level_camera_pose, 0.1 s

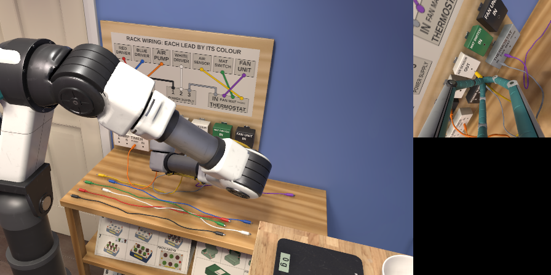R -24 678 1131, 29 52 80, -17 85 -49, 0, tips 0 0 199, 5 5 201, -5 5 201. Base. Camera 1629, 2 50 87, 100 -4 0
R494669533529552580483585451000t500500500i500500500m500500500 B500500500

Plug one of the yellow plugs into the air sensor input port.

R494671536526551582485586451061t500530485i461475475m540476475
